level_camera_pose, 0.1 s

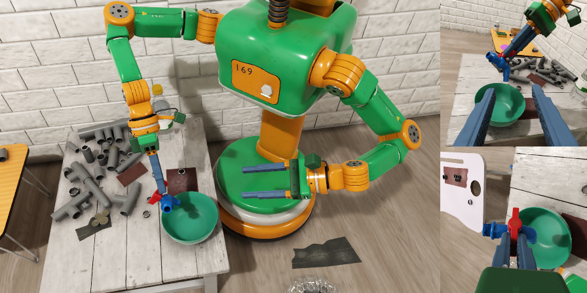R -142 652 451, 20 82 -54, -19 57 80, 8. L 59 615 438, -94 30 14, 5 -30 95, 48. Camera 839, 0 75 66, 100 0 0
R465663363520582446481557580008 L515654359406530514505470595048

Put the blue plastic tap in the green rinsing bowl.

R467662364522583448467556576000 L513654360406530514505470595048
